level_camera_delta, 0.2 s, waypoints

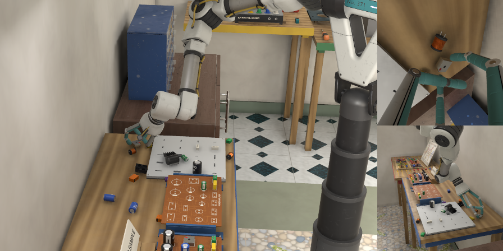R -158 1030 1865, -35 78 51, -44 -62 65, 56, tips 0 46 164, 25 14 200, -25 15 199. Base. Camera 1033, 1 45 89, 100 -2 0

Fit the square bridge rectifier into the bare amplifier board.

R500505500500500500499t500500500i500500500m500500500 B500500500
